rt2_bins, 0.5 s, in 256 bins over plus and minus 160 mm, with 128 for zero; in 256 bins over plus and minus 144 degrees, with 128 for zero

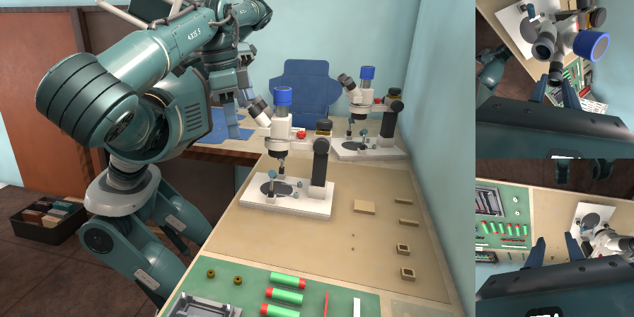R 252 -228 254, 17 2 -99, -14 99 0, 39. L 265 -64 273, 37 -44 -82, 53 -62 57, 29. Base. Camera 325 -852 472, -9 91 -41, 100 10 -1

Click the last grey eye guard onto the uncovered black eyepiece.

0 128 128 128 128 128 128 164 132 127 124 128 128 128 255 128 128 128
